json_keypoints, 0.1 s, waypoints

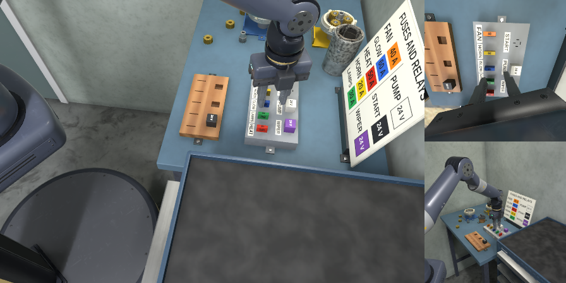R 512 -362 72, 0 1 -100, 78 -63 -1, 39. Base. Camera 86 -571 605, 40 37 -84, 66 -75 -1
{"arm": {"points": [512.8, -363.1, 191.7, 489.4, -344.0, 71.9, 535.1, -380.8, 71.5]}, "base": [0.0, 0.0, 0.000]}

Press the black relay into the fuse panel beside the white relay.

{"arm": {"points": [463.6, -322.4, 192.3, 433.8, -317.9, 72.5, 491.8, -326.5, 72.1]}, "base": [0.5, -0.3, 0.000]}
